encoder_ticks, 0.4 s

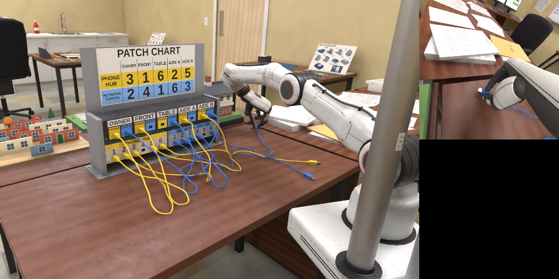R joints -11 67 32 -73 109 87, 839 -3 36, 19 -5 -98, -23 -97 0, 0, tips 22 53 175, 24 82 176, 9 64 90, -14 61 80, -31 59 73. Torso joints 369. Base. Camera -485 611 508, 90 -26 -36, -27 -96 2
1923,2811,2407,1219,3283,3034,0,22,53,175,24,82,176,9,64,90,-14,61,80,-31,59,73,369,0,0,2048

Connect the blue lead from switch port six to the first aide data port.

1922,2808,2407,1216,3287,3030,0,25,66,171,25,69,173,10,65,88,-15,62,77,-31,60,71,369,0,0,2048
